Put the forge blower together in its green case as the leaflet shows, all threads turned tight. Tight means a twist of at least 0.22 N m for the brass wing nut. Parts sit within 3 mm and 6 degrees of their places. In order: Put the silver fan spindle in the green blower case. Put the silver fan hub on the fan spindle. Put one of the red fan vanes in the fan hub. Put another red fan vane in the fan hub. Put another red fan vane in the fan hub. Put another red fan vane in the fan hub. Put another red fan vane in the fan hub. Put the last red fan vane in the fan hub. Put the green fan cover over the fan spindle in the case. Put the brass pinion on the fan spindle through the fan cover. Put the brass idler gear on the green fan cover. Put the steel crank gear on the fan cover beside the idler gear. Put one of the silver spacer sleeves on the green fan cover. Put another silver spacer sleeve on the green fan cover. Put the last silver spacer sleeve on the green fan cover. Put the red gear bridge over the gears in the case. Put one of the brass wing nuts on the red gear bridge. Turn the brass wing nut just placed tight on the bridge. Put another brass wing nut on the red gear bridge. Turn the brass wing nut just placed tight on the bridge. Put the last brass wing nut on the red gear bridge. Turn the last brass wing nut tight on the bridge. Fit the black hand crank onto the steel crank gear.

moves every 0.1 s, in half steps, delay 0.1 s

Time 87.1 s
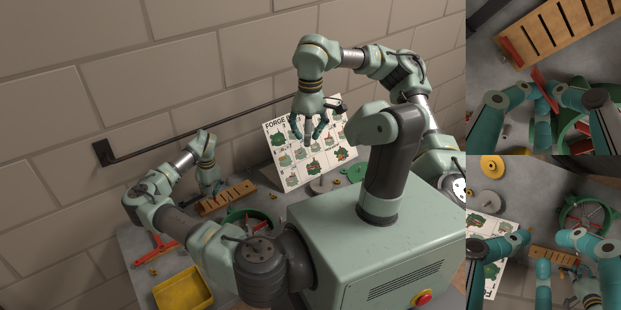C536 R546618435500600500406500467031t500476647i520512647m480512647e610582451 L467685453496600507585500552000t500510647i506495646m495495646e435629387

L553442427497466499500
L545456438497450497500
L541468445497436497500
L538474448496428495500
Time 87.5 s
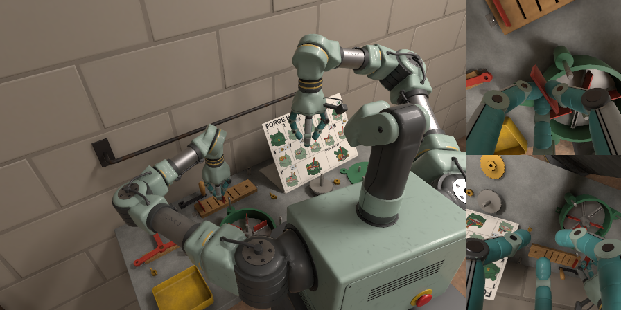C536 R546619435500600500406500467031t500476647i520512647m480512647e610582451 L475675441496600506577500564000t500510647i506495646m495495646e432625385

L537482451497424497500
L537484451497422497500
L536490453497422499500
L534494454497422499500
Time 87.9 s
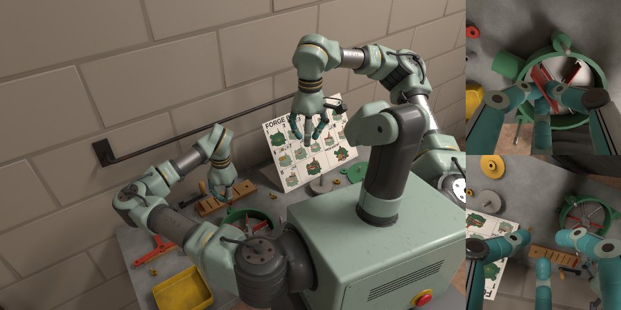C536 R546618435500600500406500467031t500476647i520512647m480512647e610582451 L481672433496600503546499589000t500510647i506495646m495495646e432626385

L534496456497422499500e504516505
L532500456497422499500e506508506
L532502456497422499500e506508506
L530506457496422501500e504506505
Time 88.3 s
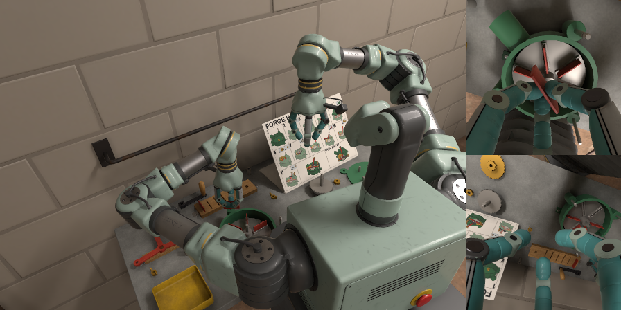C536 R546619435500600500406500467031t500476647i520512647m480512647e610582451 L486672426497600500506500600000t500510647i506495646m495495646e433629386

L531510459496422501500e504512505
L529514459496422501500e509512508
L528518462497422503500e506522506
L528522462497422503500e509522508
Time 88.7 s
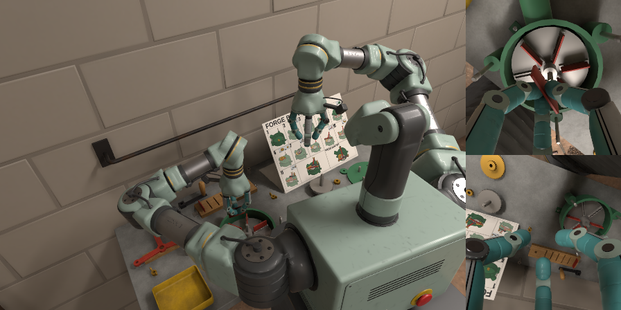C536 R546618435500600500406500467031t500476647i520512647m480512647e610582451 L491673419497600497464502593000t500510647i506495646m495495646e434630386

L527528464497422503500e511528507
L525532467499422503500e507528502
L522538470499422504500e506534500
L519542473497422505500e508540500
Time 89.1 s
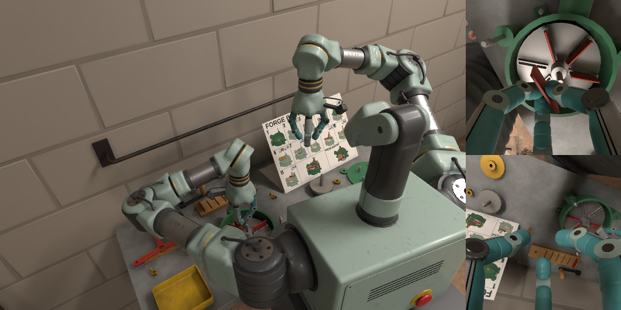C536 R546619435500600500406500467031t500476647i520512647m480512647e610582451 L495678414497600494429502570000t500510647i506495646m495495646e435634387

L516550478497424505500e508540498
L513554481497424505500e509544495
L510558486498428507500e506546492
L509556489500432506500e506540492
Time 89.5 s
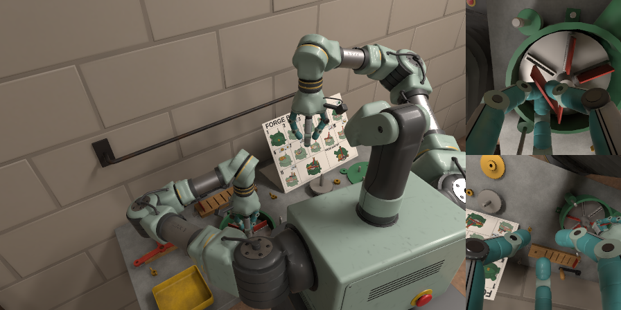C536 R546619435500600500406500467031t500476647i520512647m480512647e610582451 L497685410497600492407500535000t500510647i506495646m495495646e436640387

L506554492499446504500e505536490
L505546494499460504500
L501530497499476503500
hold
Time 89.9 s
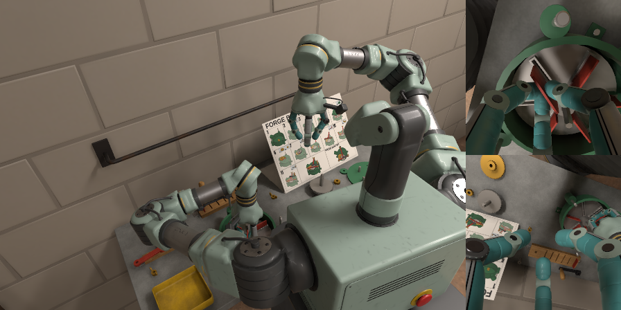C536 R546619435500600500406500467031t500476647i520512647m480512647e610582451 L498694409497599490400498504000t500510647i506495646m495495646e437646386

hold
hold
hold
L503500497505498496500
L505504496508496493500
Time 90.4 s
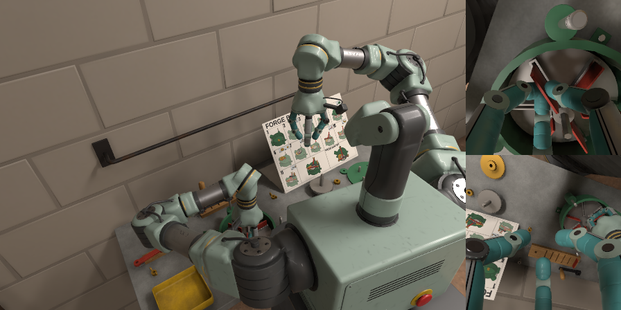C536 R546618435500600500406500467031t500476647i520512647m480512647e610582451 L498697409497599490400497499000t500510647i506495646m495495646e437648385

L505504496508496493500
hold
L502502499
L502506499
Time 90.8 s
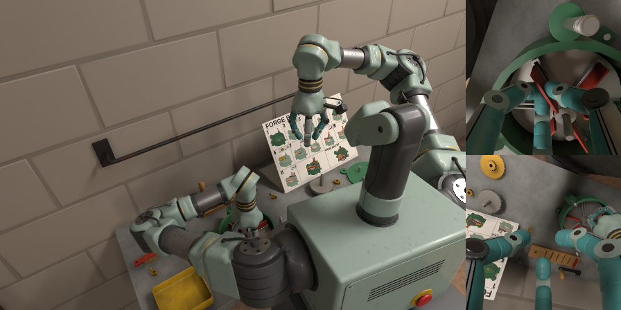C536 R546618435500600500406500467031t500476647i520512647m480512647e610582451 L499697409500600493400500497000t500510647i506495646m495495646e436650383

L502510499
L501510497
L499510498
L499510498
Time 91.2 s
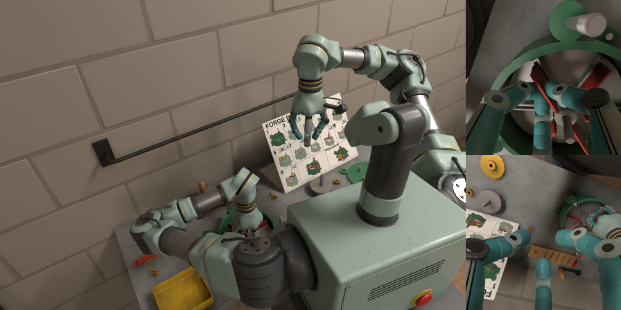C536 R546619435500600500406500467031t500476647i520512647m480512647e610582451 L499699409501600493400500497000t500510647i506495646m495495646e436651382

L500508500
hold
hold
L501498502
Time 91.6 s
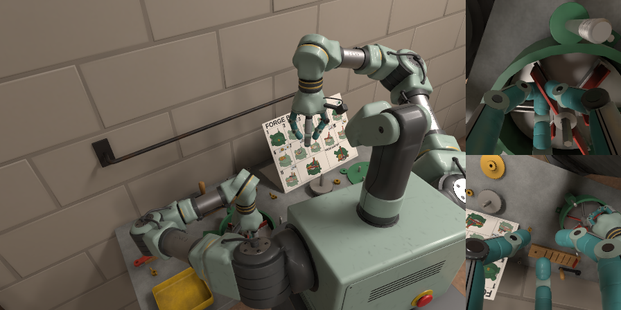C536 R546618435500600500406500467031t500476647i520512647m480512647e610582451 L499700408501600493400500497000t500510646i506495646m495495646e436651382

L501494502
L503490501i484511488
L502486499
hold
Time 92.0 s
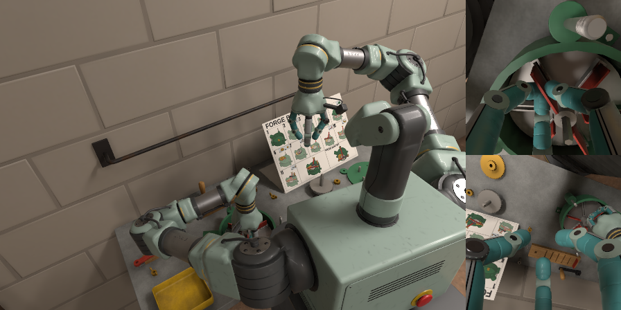C536 R546619435500600500406500467031t500476647i520512647m480512647e610582451 L498699409501600494400500497000t500510647i506495646m495495646e436651382

hold
hold
hold
hold
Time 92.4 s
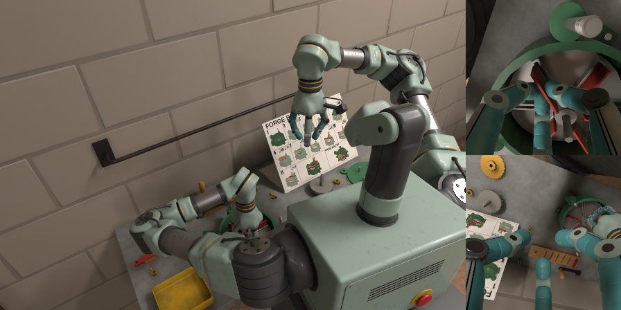C536 R546618435500600500406500467031t500476647i520512647m480512647e610582451 L499698409501600493400500497000t500510647i505495646m495495646e436650382

L502498499499500503500
L500498500498500507500
L503498501495500510500
L503496501495500510500e510480524
L502496499
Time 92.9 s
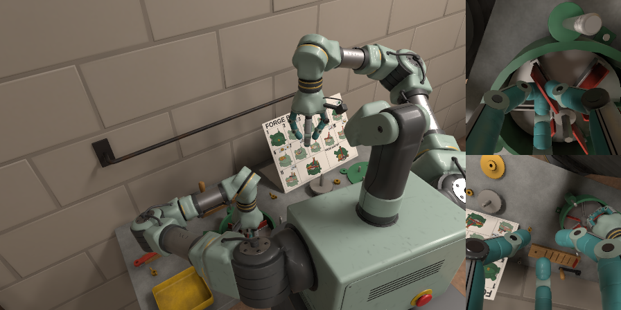C536 R546618435500600500406500467031t500476647i520512647m480512647e610582451 L498698409498600492400498497000t500510647i505495646m495495646e437649384

hold
L501500497
Le501494504
L500504500
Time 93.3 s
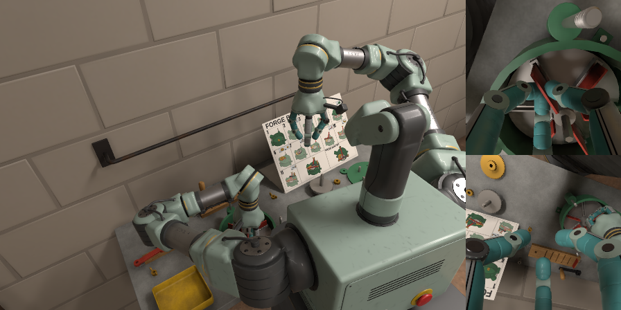C536 R546618435500600500406500467031t500476647i520512647m480512647e610582451 L498698409495599491400495497000t500510647i505495646m495495646e438647386

L500506500
L499508498
L501508497
L501506497
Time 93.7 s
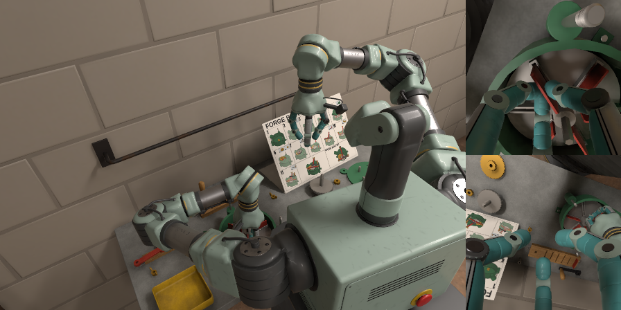C536 R546619435500600500406500467031t500476647i520512647m480512647e610582451 L498699409495599491400495497000t500510647i506495646m495495646e438647386

L502504499
hold
hold
hold
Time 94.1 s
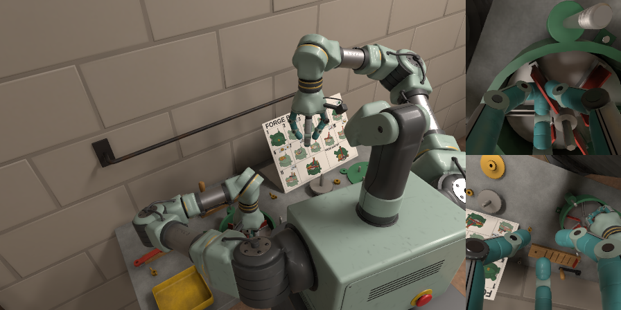C536 R546619435500600500406500467031t500476647i520512647m480512647e610582451 L498700409495599491400495497000t500510647i505495646m495495646e438648386

L501502497501502502500
L501506497499502503500
hold
hold
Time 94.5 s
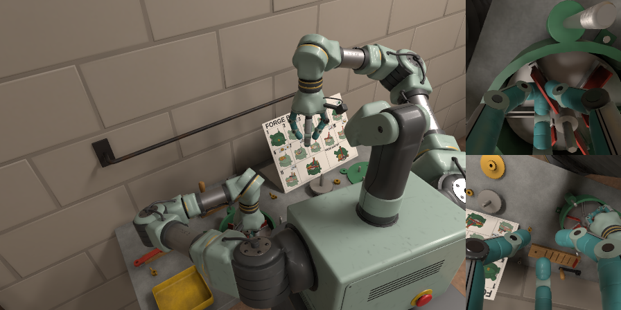C536 R546618435500600500406500467031t500476647i520512647m480512647e610582451 L498701409494599490400494498000t500510647i505495646m495495646e438648386

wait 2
Lt500489494i488508492m512508492
Lt500496498i496503497m504503497
Lt500501500i501500500m499500500
Lt500502500i502499500m498499500
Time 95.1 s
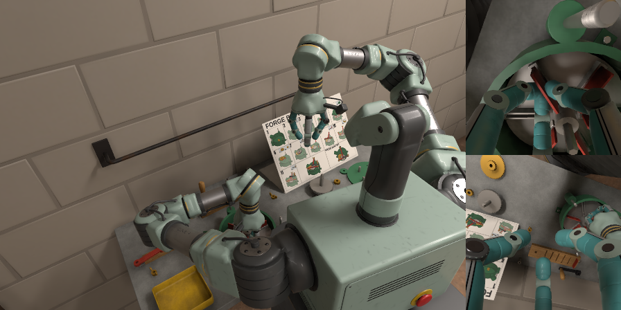C536 R546618435500600500406500467031t500476647i520512647m480512647e610582451 L498701409494599490400494498001t500511647i506495646m494495646e438648386

Lt500503500i503499500m498499500
Lt500504500i503498500m497498500
Lt500506499i506497500m493497500
Lt500503499i506498500
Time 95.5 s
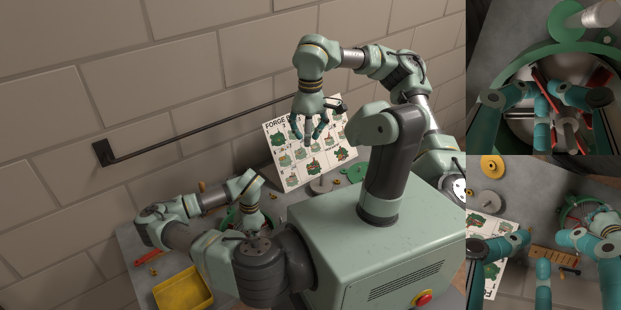C536 R546618435500600500406500467031t500476647i520512647m480512647e610582451 L498701409494599490400494498008t500514647i509494646m492494646e438648386

Lt500501500
hold
hold
Li501500501m499500500
L502494499
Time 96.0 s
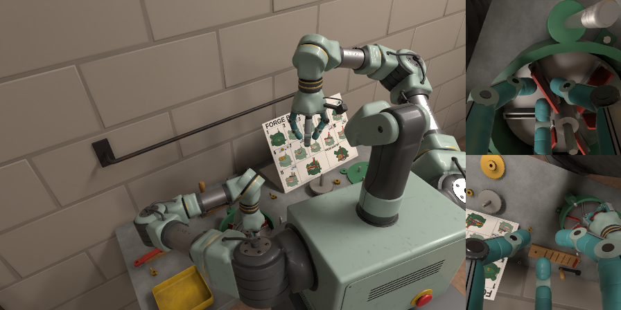C536 R546619435500600500406500467031t500476647i520512647m480512647e610582451 L498701409494599490400494498018t500517647i514492646m485491646e438648386

L502478499
L500458500
L496434501503494501500
L487420504504488501500
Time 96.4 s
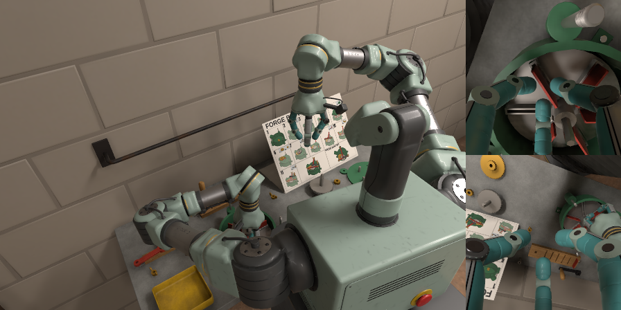C536 R546619435500600500406500467031t500476647i520512647m480512647e610582451 L498698409494599490400494498019t500517647i515491647m485491646e438647387

L470422511509480501500
L455434523509476501500
L438456543511470501500
L424476566513464500500
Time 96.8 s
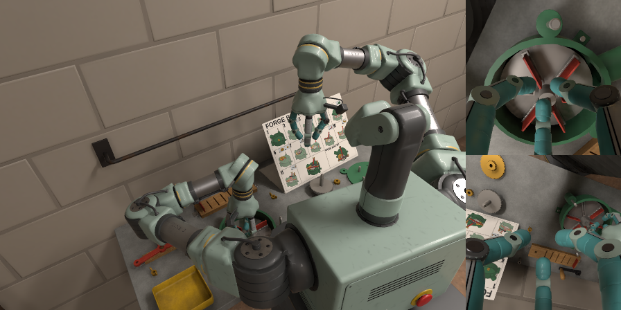C536 R546618435500600500406500467031t500476647i520512647m480512647e610582451 L494686411494600494401494487019t500517647i515491647m485491646e435639386

L418494585515458500500
L413502597516454499500
L411510605516454499500
L411514610516458499500
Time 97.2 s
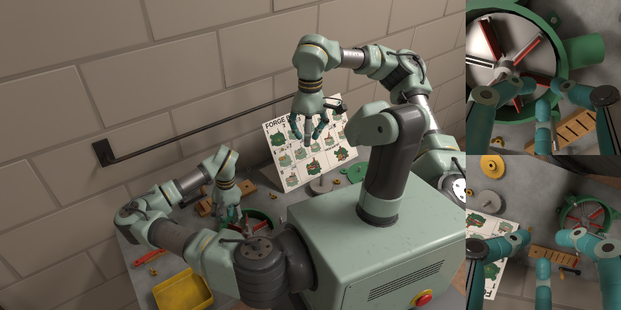C536 R546619435500600500406500467031t500476647i520512647m480512647e610582451 L481685425496600500406496465019t500517647i515491647m485491646e431637380

L411518612513468500500
L412520614509478501500
L413524615
L416528612
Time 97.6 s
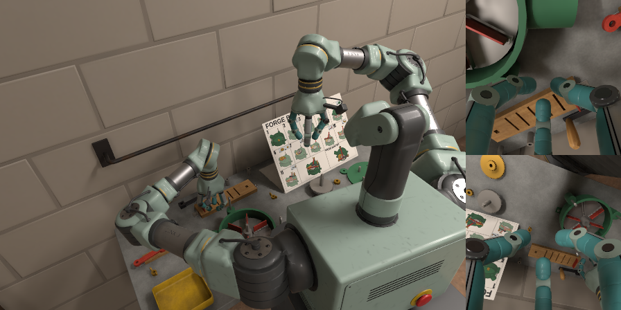C536 R546618435500600500406500467031t500476647i520512647m480512647e610582451 L467689443496600505414499449019t500517647i515491647m485491646e431638381

L424534599
L438540582503500501500
L459544557
L477544532
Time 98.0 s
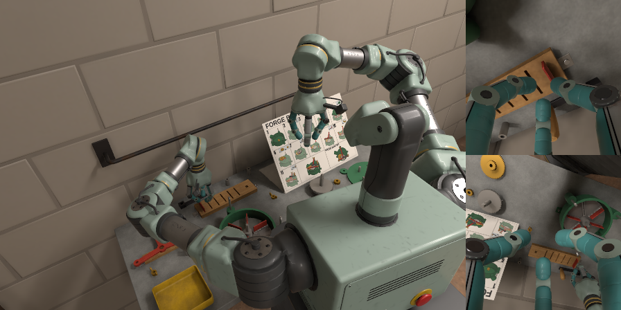C536 R546619435500600500406500467031t500476647i520512647m480512647e610582451 L455694459496600505415499448019t500517647i515491647m485491646e436639387

L492532515
hold
hold
hold
